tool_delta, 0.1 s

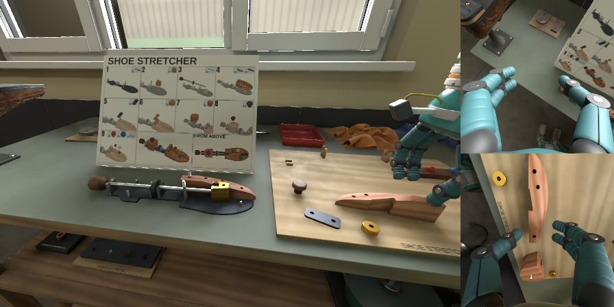R 315 179 239, 0 100 -1, 20 1 98, 48, tips 0 -33 146, 12 32 147, -12 32 147. L -395 -6 263, -23 79 58, 93 0 37, 69, tips 0 44 145, 12 -43 147, -12 -43 147. Base. Head -7 28. Camera 253, 0 46 89, 100 0 0

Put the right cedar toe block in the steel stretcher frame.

R504499514500500509501t500500500i500500500m500500500 L500500500500500500501i500500500m500500500 E500500
